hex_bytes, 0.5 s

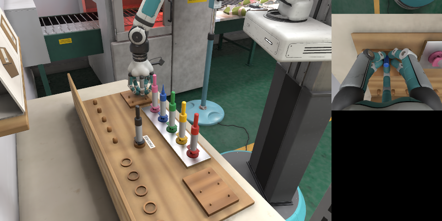R -99 545 947, 0 100 0, -45 0 -89, 21, tips 0 -17 147, 18 -6 146, 11 15 146, -11 16 146, -17 -6 146. Base. Camera 588, 1 56 83, 100 -1 0

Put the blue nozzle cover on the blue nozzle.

7F67FE80D800800800F7380083B7FE7BB81B8037D87C98038277BA80384D81A802800800800
